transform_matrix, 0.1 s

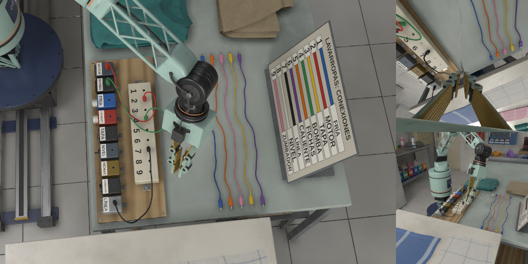R 698 -795 159, -17 -36 -92, 78 -61 10, 11. Base. Camera 645 -1233 1686, 7 33 -94, 99 -11 4
matrix: 0.601 0.782 -0.166 0.698 0.701 -0.615 -0.361 -0.795 -0.384 0.101 -0.918 0.159; gripper: 0.011
base: 0.000 0.000 0.000

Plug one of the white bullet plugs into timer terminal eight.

matrix: 0.662 0.745 -0.086 0.679 0.719 -0.663 -0.207 -0.787 -0.211 0.075 -0.975 0.165; gripper: 0.000
